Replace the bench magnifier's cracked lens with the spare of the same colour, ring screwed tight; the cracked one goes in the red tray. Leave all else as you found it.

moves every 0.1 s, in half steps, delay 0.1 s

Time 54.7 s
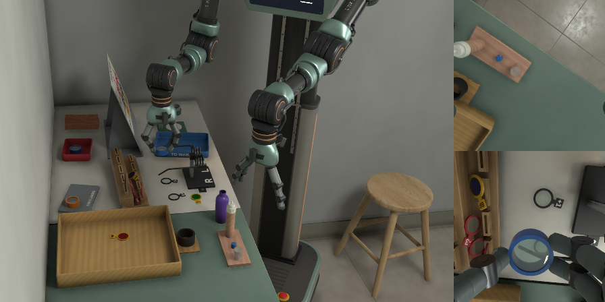C529 R459721654500600500593500536032t500475645i512524646m488524646e486665727 L527700567500600500569500427126t500575645i512426647m488426647e570631635

B496514418
B496514417
B496514417
R502498501 B496514414
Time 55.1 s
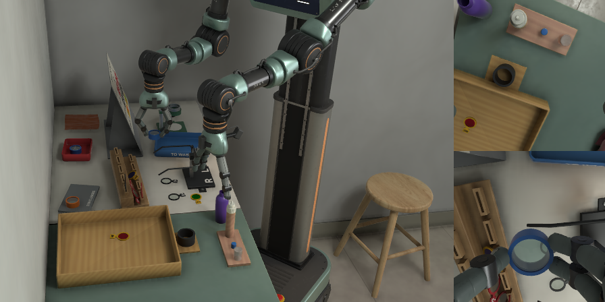C529 R451721679500600500599500513032t500475645i512524646m488524646e494665743 L497700579500600500550500413126t500575645i512426647m488426647e555631634

B496514415
B496514416
B496514417
B496512423
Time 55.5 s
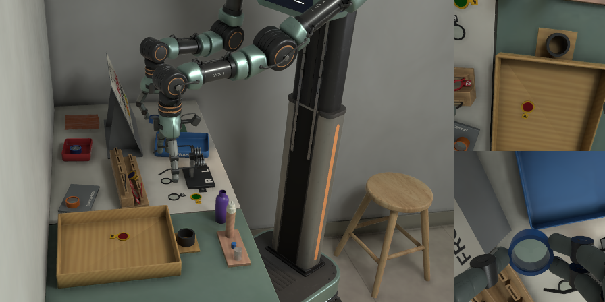C529 R449721707500600500599500488032t500475645i512524646m488524646e507665758 L468700598500600500526500404126t500575645i512426647m488426647e539631637

B496512426
B497511430
B497511437
B497510442
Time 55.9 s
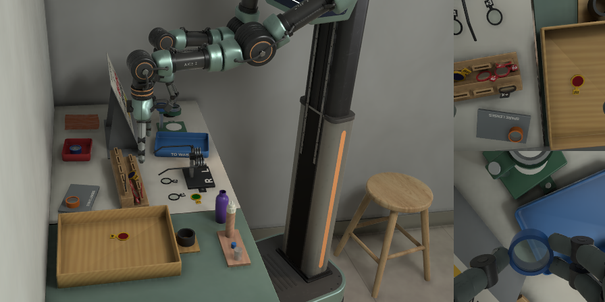C529 R453721730500600500594500467032t500475645i512524646m488524646e520665768 L448700620500600500505500400126t500575645i512426647m488426647e525631643

B497509449
B498507456
B498505464
B499504473
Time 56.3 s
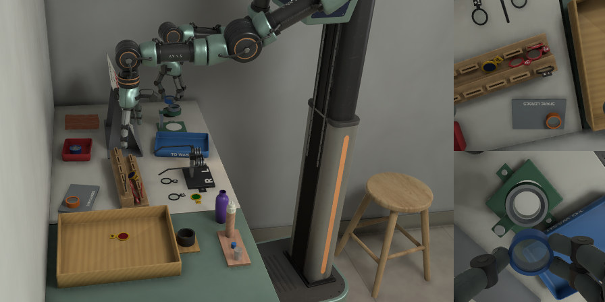C529 R458721745500600500589500454032t500475645i512524646m488524646e531665773 L438700636500600500491500400126t500575645i512426647m488426647e517631649

B499503481
B499502490
hold
hold
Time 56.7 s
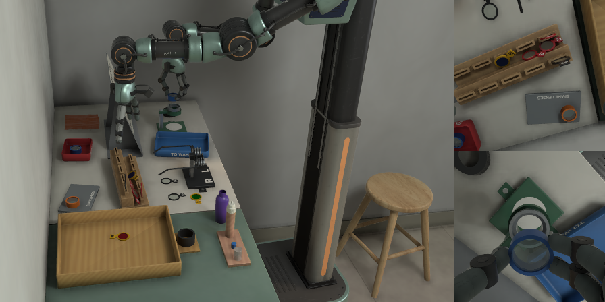C529 R460721750500600500586500450032t500475645i512524646m488524646e536665775 L435700642500600500486500401126t500575645i512426647m488426647e514631652

hold
hold
hold
R504512506
R506526512
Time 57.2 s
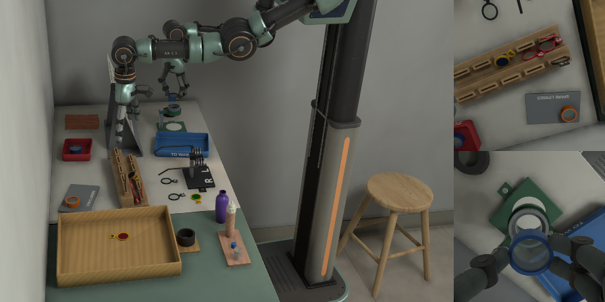C529 R460721750500600500587500450032t500475645i512524646m488524646e536665775 L435700642500600500486500401126t500575645i512426647m488426647e514631652

R506532510
R504530506500498500500
R503520504500486500500
R502508501500474500500
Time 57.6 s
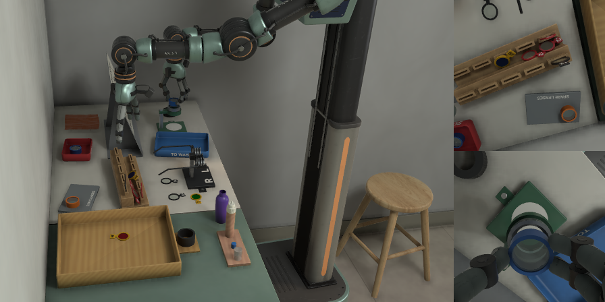C529 R461728751500600500587500450032t500475645i512524646m488524646e537665776 L435700642500600500486500401126t500575645i512426647m488426647e514631652

R503504499499470502500
R503504499499468502500
R504504500500466500500
R503502499500468500500
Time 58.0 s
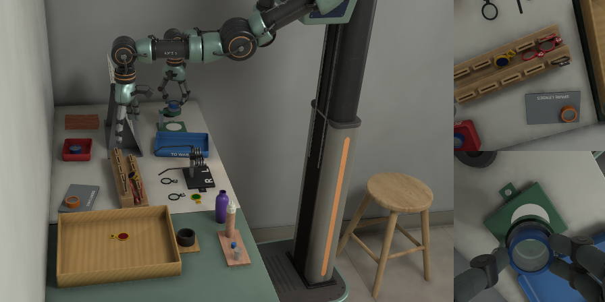C529 R461730752500600500595500469032t500475645i512524646m488524646e537665776 L435700642500600500486500401126t500575645i512426647m488426647e514631652

R503502499502468501500
R503504499502470501500
R503502499500480500500
hold
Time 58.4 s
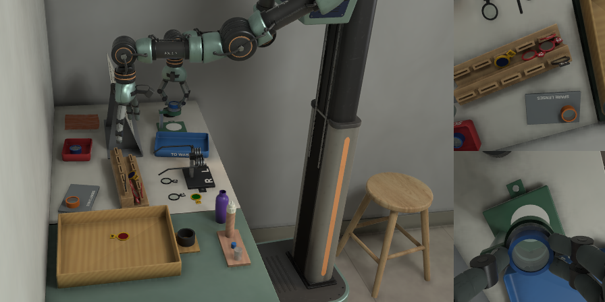C529 R461730751500600500600500494032t500475645i512524646m488524646e537665776 L435700642500600500486500401126t500575645i512426647m488426647e514631652

Rt500512496i500493499m500493499
hold
R502498501500500500500
hold
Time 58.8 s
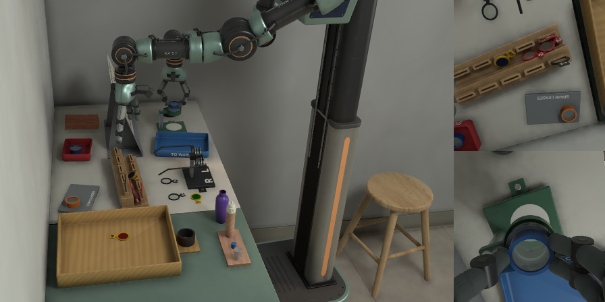C529 R461730751500600500600500496032t500475645i512524646m488524647e537665776 L435700642500600500486500401126t500575645i512426647m488426647e514631652

hold
Ri500491498m500491498
hold
Rt500510497
R503498499t500505499i500496499m500496499
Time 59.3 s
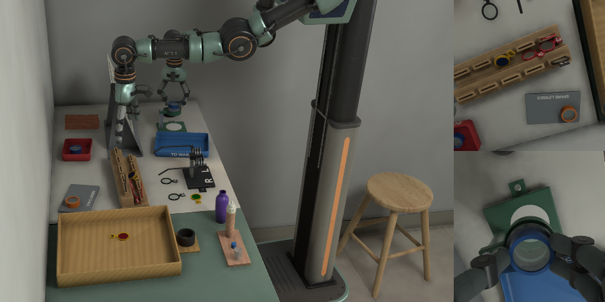C529 R461730751500600500600500496032t500476645i512525647m488524647e537665776 L435700642500600500486500401126t500575645i512426647m488426647e514631652

R502500501t500499500i500501500m500501500
Rt500499500i500502500m500502500
Rt500498500i500503500m500503500
Rt500497500i500504500m500504500
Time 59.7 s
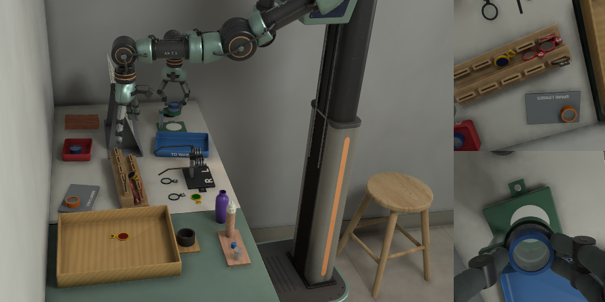C529 R461731752500600500600500496036t500474645i512526647m488526647e537665776 L435700642500600500486500401126t500575645i512426647m488426647e514631652

Rt500496500i500504500m500504500
R503498499m500503500
Ri500501500
hold
Rm500500499
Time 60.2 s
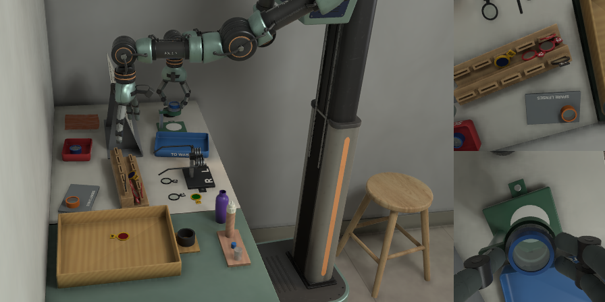C529 R461731752500600500600500496044t500470645i512530647m488530647e537665776 L435700642500600500486500401126t500575645i512426647m488426647e514631652

R503486504500502500500
R499466511500504500500t500499500
R495466539500506500500t500491500i500508499m500509500
R487486575500508500500t500491500
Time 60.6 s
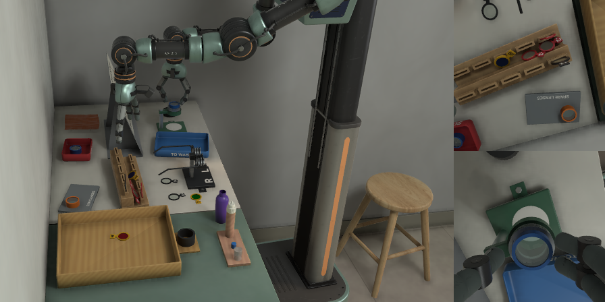C529 R460726753500600500600500494045t500469645i512531647m488530646e537665777 L435700642500600500486500401126t500575645i512426647m488426647e514631652

R483508602500512500500i500507500m500507500
R479522610500512500500
R483542598500512500500
R486564577499512502500
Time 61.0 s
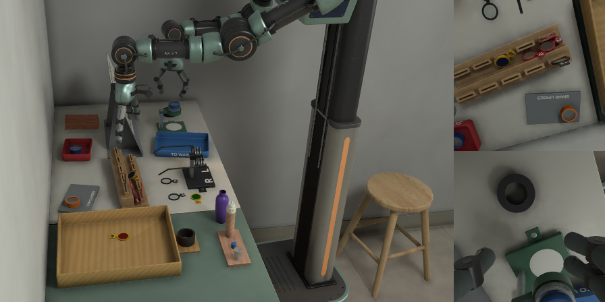C529 R456729774500600500599500486061t500461645i512538647m488538646e533660795 L435700642500600500486500401126t500575645i512426647m488426647e514631652

R492572549499512502500
R496566522502512501500
R499546506502510501500
hold
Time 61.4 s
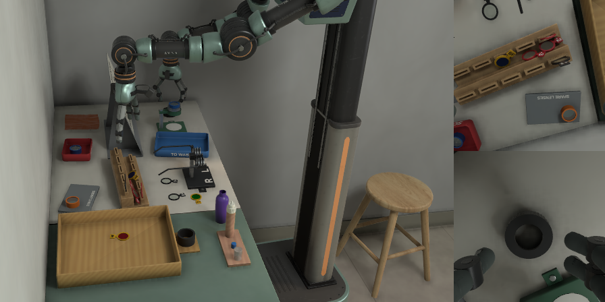C529 R455744783501600500597499477061t500461645i512539647m488539646e529659797 L435700642500600500486500401126t500575645i512426647m488426647e514631652

R504500500
hold
R504498500
hold
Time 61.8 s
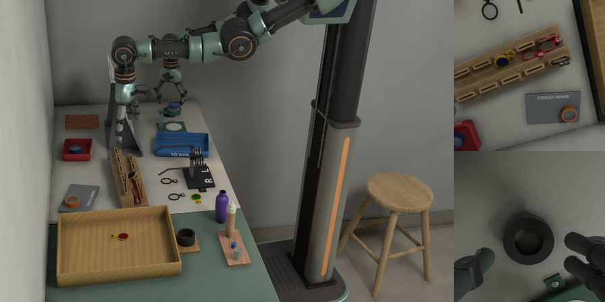C529 R455745784500600500597500476061t500461645i512539647m488539646e529659796 L435700642500600500486500401126t500575645i512426647m488426647e514631652

R501500498
R499512497500506500500
R498524499500510500500
R500530500500512500500
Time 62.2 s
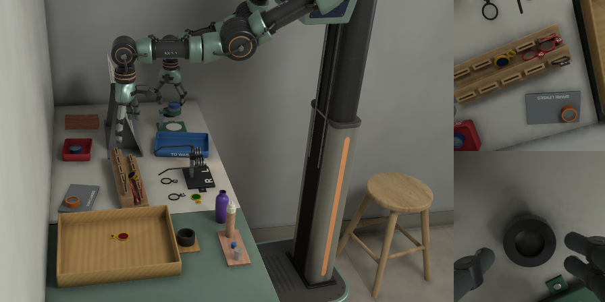C529 R454748784500600500596500473061t500461645i512539647m488539646e527659794 L435700642500600500486500401126t500575645i512426647m488426647e514631652

R500528500500510500500
R503524499
R503516499
hold
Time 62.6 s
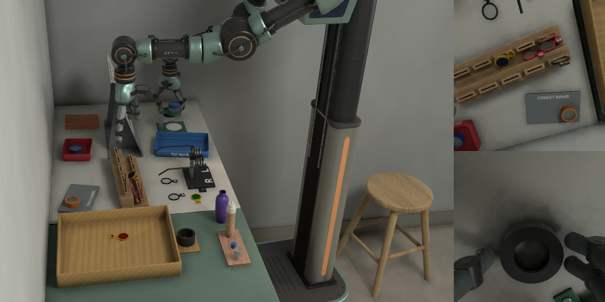C529 R454754784501600500595499468061t500461645i512539647m488539646e525660792 L435700642500600500486500401126t500575645i512426647m488426647e514631652

R503500499
Rt500501500i500499500m500499500
Rt500505500i500491500m500491500
Ri500495500m500490500
Rt500505500i500495500m500495500
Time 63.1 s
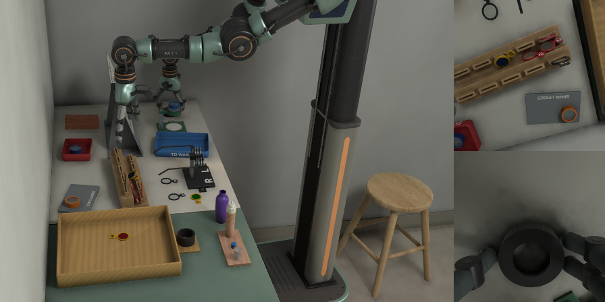C529 R454754784500600500595500468054t500463645i512534647m488534647e525660792 L435700642500600500486500401126t500575645i512426647m488426647e514631652

Rt500501500i500495500m500499500
Rt500514497i500489498m500490498
Rt500527492i500480494m500479494
Rt500536486i500474491m500472491
Rt500533488m500473492
Rt500533488i500474492
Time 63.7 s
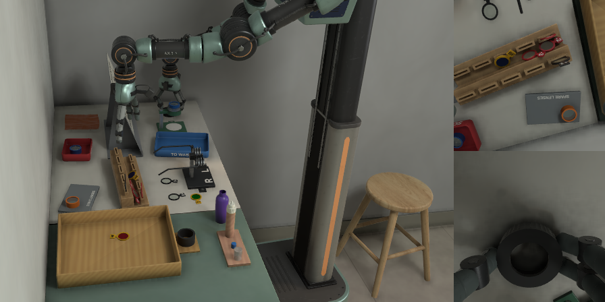C529 R454754784500600500595499468046t500467645i512530646m488531646e525660792 L435700642500600500486500401126t500575645i512426647m488426647e514631652

Rt500532488i500475492m500474492
Rt500531489i500476493m500475493
Rt500530490i500477493
Rt500529490m500476493
hold
Ri500478494
R501498498t500529491
hold
Rm500477494
R502498501502502501500
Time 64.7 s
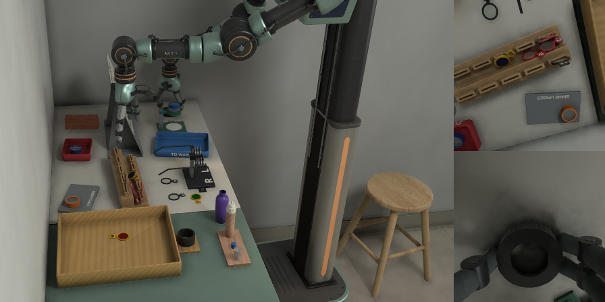C529 R454754784500600500595500468046t500467645i512530646m488531646e525660791 L435700642500600500486500401126t500575645i512426647m488426647e514631652

hold
R503492499500500500500
R504474497500496500500
R504450495500492500500t500527491
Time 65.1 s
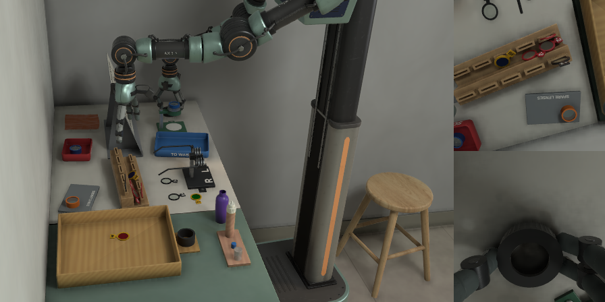C529 R454753784500600500595500468046t500467645i512530646m488531646e525660791 L435700642500600500486500401126t500575645i512426647m488426647e514631652

R507426486500488500500
R508410473500484500500
R512408455500482500500
R516414439500482500500
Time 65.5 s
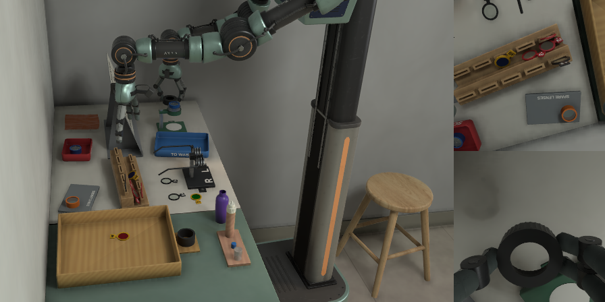C529 R455738780500600500597500478046t500467645i512530646m488531646e530659796 L435700642500600500486500401126t500575645i512426647m488426647e514631652

R519426427500484500500
R518432415500482500500
R520444410500482500500
R520462415500482500500
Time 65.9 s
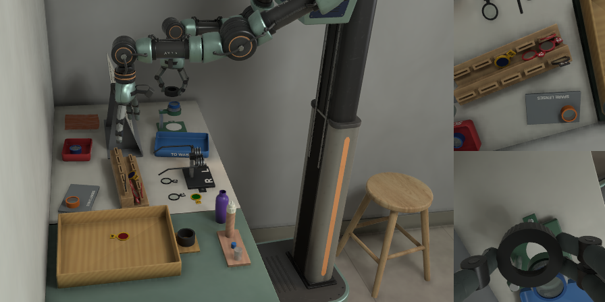C529 R458723764499600500600501490046t500467645i512530646m488531646e534662791 L435700642500600500486500401126t500575645i512426647m488426647e514631652

R516492433498482499500
R512518457498484499500
R507520481
R504508495500496500500
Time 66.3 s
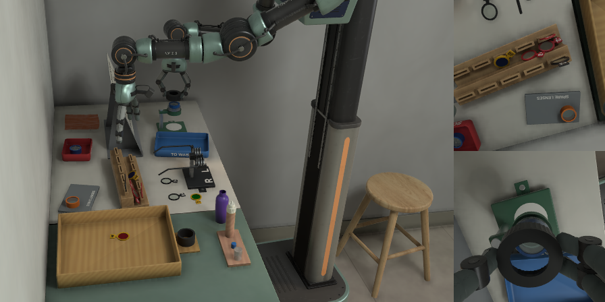C529 R461722752500600500600500502046t500467645i512530646m488531646e536665778 L435700642500600500486500401126t500575645i512426647m488426647e514631652

hold
hold
hold
hold
R503510499500496500500
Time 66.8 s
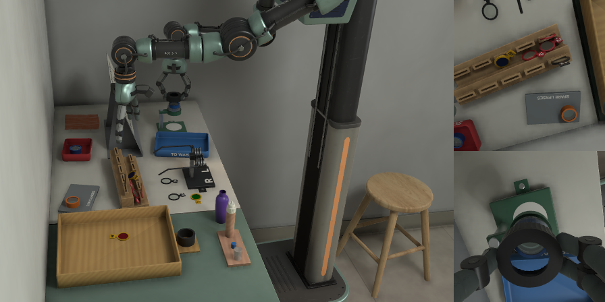C529 R461723752500600500600500503046t500467645i512530646m488531646e537665777 L435700642500600500486500401126t500575645i512426647m488426647e514631652

R504522500500492500500
R504528500
R504526502
R502518501502514501500
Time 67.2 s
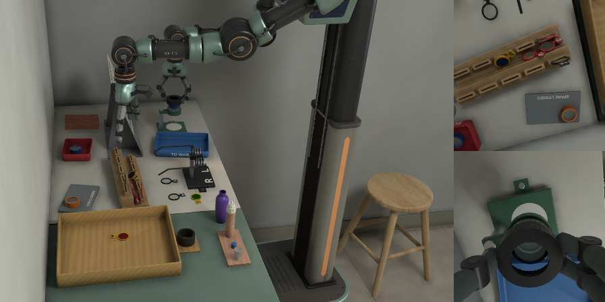C529 R461727751500600500600500507046t500467645i512530646m488531646e537665776 L435700642500600500486500401126t500575645i512426647m488426647e514631652

R501510498502534501500
R503504499500566500500
R503500499500594500500
R502498501499606502500
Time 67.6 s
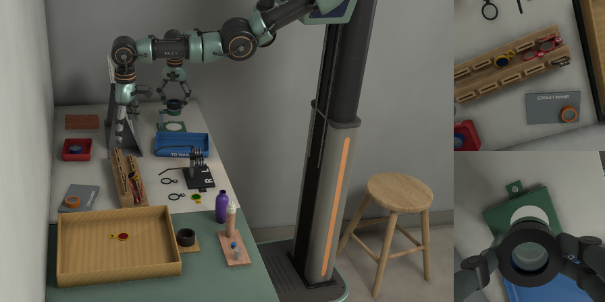C529 R461730752500600500596500472046t500467645i512530646m488531646e537665776 L435700642500600500486500401126t500575645i512426647m488426647e514631652

R503498499499610502500
R503498499499610502500
R501498498500612500500
R500498500500612500500
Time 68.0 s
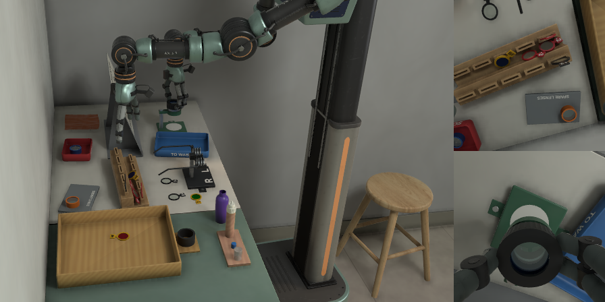C529 R461730752500600500548500412046t500467645i512530646m488531646e537665776 L435700642500600500486500401126t500575645i512426647m488426647e514631652

R500498500502612501500
R503498499502612501500
R503498499502612501500
R500498500500612500500
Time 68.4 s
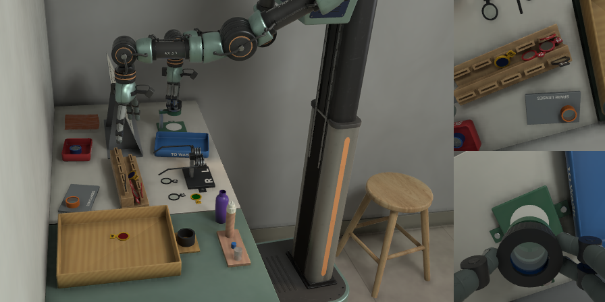C529 R461730752500600500479500402046t500467645i512530646m488531646e537665776 L435700642500600500486500401126t500575645i512426647m488426647e514631652

R500498500500614500500
R502498501500610500500
R502498501500610500500
R500498500500612500500
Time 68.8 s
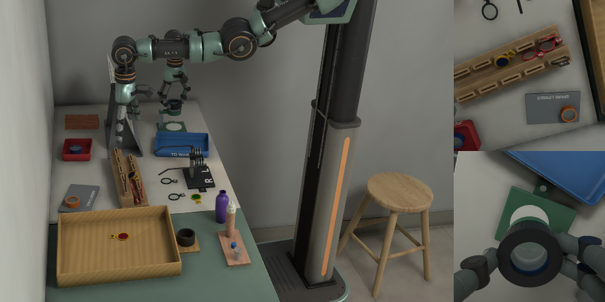C529 R461730751500600500415500448046t500467645i512530646m488531646e537665776 L435700642500600500486500401126t500575645i512426647m488426647e514631652

R500498500500614500500
R502498501500610500500
R502498501500612500500
R502498501500612500500
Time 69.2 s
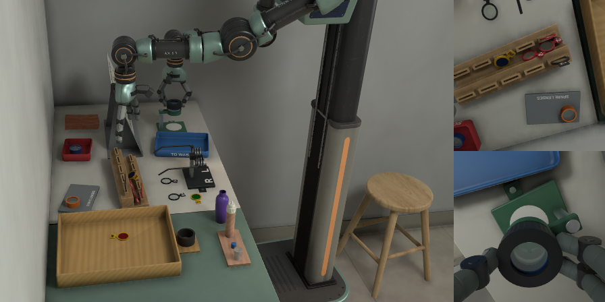C529 R461730751500600500403500525046t500467645i512530647m488530646e537665776 L435700642500600500486500401126t500575645i512426647m488426647e514631652

R502498501500610500500
R502498501500610500500
R502498501500612500500
R502498501500612500500
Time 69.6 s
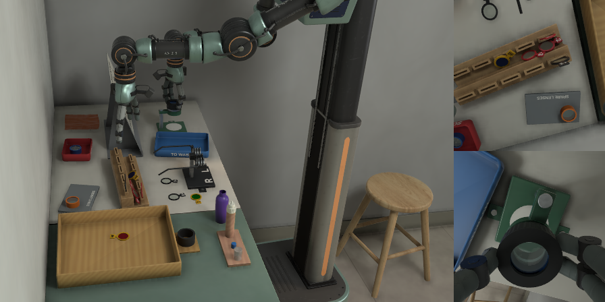C529 R461730751500600500452500588046t500467645i512530646m488530646e537665776 L435700642500600500486500401126t500575645i512426647m488426647e514631652

R502498501500612500500
R502498501499610502500
R502498501499612502500
R502498501499610502500
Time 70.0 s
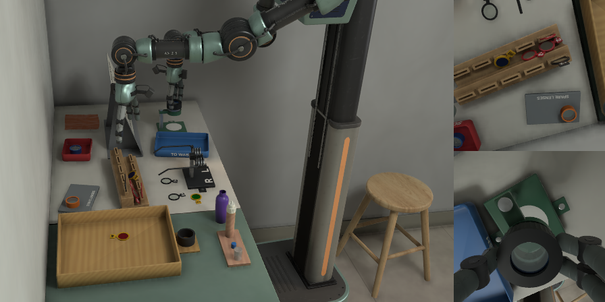C529 R461731752500600501540500592046t500467645i512530646m488531646e537665776 L435700642500600500486500401126t500575645i512426647m488426647e514631652

R502498501498604499500t500521495i500484496m500483496
R502498501498564499500t500507499i500494499m500494499
Rt500499500i500501500m500501500
R501496498t500498500i500502500m500502500
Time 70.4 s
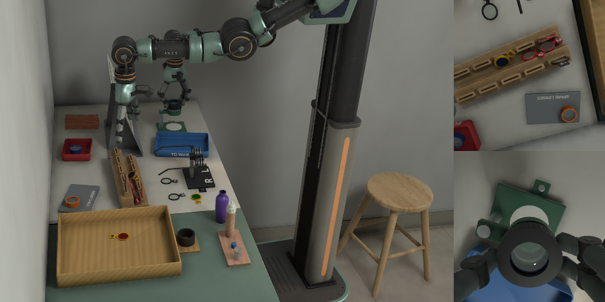C529 R461731752500600500583500555047t500466645i512530647m488531646e537665776 L435700642500600500486500401126t500575645i512426647m488426647e514631652

R501498498500492500500t500497500i500503500m500503500
R501498498500476500500t500497500i500503500m500503500
R503498499500458500500t500498500i500503500
R502498501500428500500t500500499m500502500
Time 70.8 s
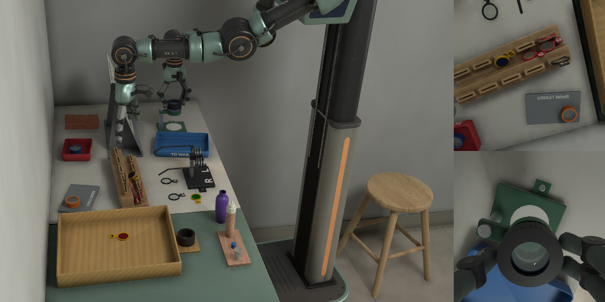C529 R461730751500600500580500560054t500463645i512534647m488534646e537665776 L435700642500600500486500401126t500575645i512426647m488426647e514631652

R502498501500402500500t500501500m500502500
R503498499499388502500t500500501i500502500
R503498499499386502500t500499501i500501500
R504498500500386500500
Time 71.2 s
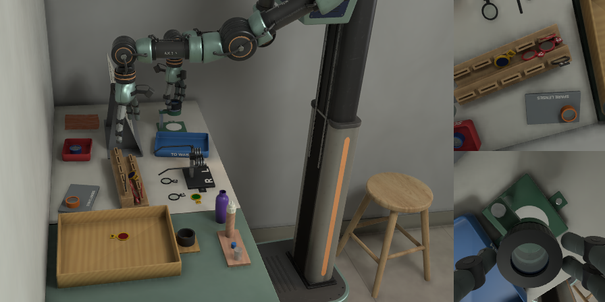C529 R461730752500600500528500596056t500463645i512536647m488536646e537665776 L435700642500600500486500401126t500575645i512426647m488426647e514631652

R503496499500384500500
R503498499500384500500
R503498499500384500500
R503498499500384500500
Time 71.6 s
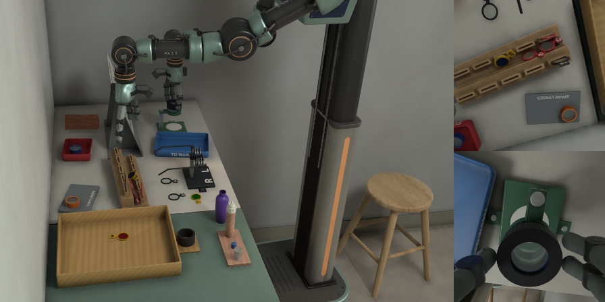C529 R461730751500600500448500585057t500462646i512536647m488536646e537665776 L435700642500600500486500401126t500575645i512426647m488426647e514631652

R503498499500386500500
R502498501500386500500
R502498501500384500500
R502498501500386500500
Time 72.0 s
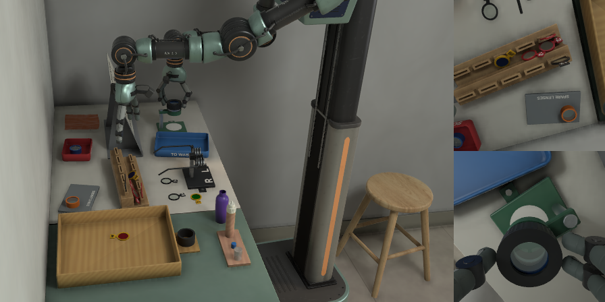C529 R461730751500600500402500518057t500462646i512536647m488536646e537665776 L435700642500600500486500401126t500575645i512426647m488426647e514631652

R503498499500386500500
R503498499500384500500
R503498499500386500500
R502498501500384500500
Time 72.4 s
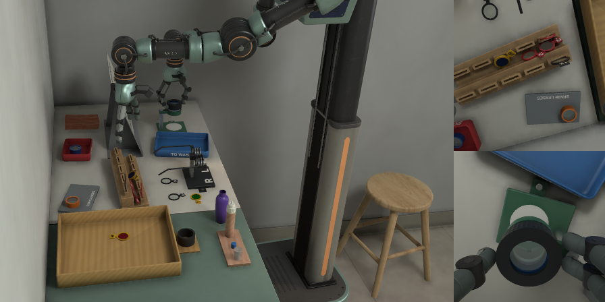C529 R461730751500600500420500439057t500462646i512536647m488536646e537665776 L435700642500600500486500401126t500575645i512426647m488426647e514631652

R502498501500386500500
R502498501500384500500
R503498499500384500500
R503498499500386500500
